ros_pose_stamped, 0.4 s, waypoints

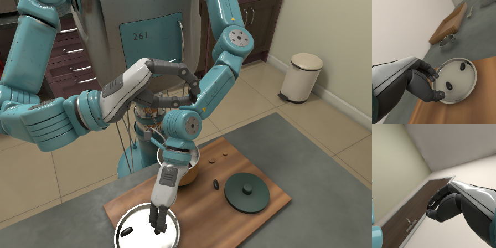R 529 -97 379, 31 87 -39, 7 39 92, 13, tips 15 34 124, 23 61 125, 6 61 125. L 563 -179 69, 14 -12 -98, -75 64 -19, 38, tips 15 -18 125, 24 -71 126, 6 -70 126. Base. Camera 818 -258 633, -62 34 -70, 47 88 0
right_pose: {position: {x: 0.5294, y: -0.0974, z: 0.3785}, orientation: {x: 0.113, y: 0.826, z: 0.540, w: 0.113}}
right_gripper: {position: 0.0125}
right_thumb: {thumb_x: 0.0150, thumb_y: 0.0335, thumb_z: 0.1241}
right_index: {index_x: 0.0232, index_y: 0.0613, index_z: 0.1250}
right_middle: {middle_x: 0.0063, middle_y: 0.0608, middle_z: 0.1253}
left_pose: {position: {x: 0.5634, y: -0.1791, z: 0.0692}, orientation: {x: -0.417, y: 0.904, z: -0.085, w: 0.039}}
left_gripper: {position: 0.0376}
left_thumb: {thumb_x: 0.0151, thumb_y: -0.0180, thumb_z: 0.1249}
left_index: {index_x: 0.0243, index_y: -0.0708, index_z: 0.1259}
left_middle: {middle_x: 0.0064, middle_y: -0.0705, middle_z: 0.1257}
base: {forward: 0.0000, left: 0.0000, turn_left: 0.000}

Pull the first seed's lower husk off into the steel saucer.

right_pose: {position: {x: 0.5293, y: -0.0970, z: 0.3785}, orientation: {x: 0.113, y: 0.827, z: 0.540, w: 0.113}}
right_gripper: {position: 0.0000}
right_thumb: {thumb_x: 0.0153, thumb_y: 0.0384, thumb_z: 0.1237}
right_index: {index_x: 0.0234, index_y: 0.0596, index_z: 0.1247}
right_middle: {middle_x: 0.0062, middle_y: 0.0585, middle_z: 0.1244}
left_pose: {position: {x: 0.5434, y: -0.0609, z: 0.1353}, orientation: {x: -0.512, y: 0.858, z: -0.033, w: 0.014}}
left_gripper: {position: 0.0371}
left_thumb: {thumb_x: 0.0153, thumb_y: -0.0197, thumb_z: 0.1245}
left_index: {index_x: 0.0236, index_y: -0.0738, index_z: 0.1259}
left_middle: {middle_x: 0.0064, middle_y: -0.0735, middle_z: 0.1257}
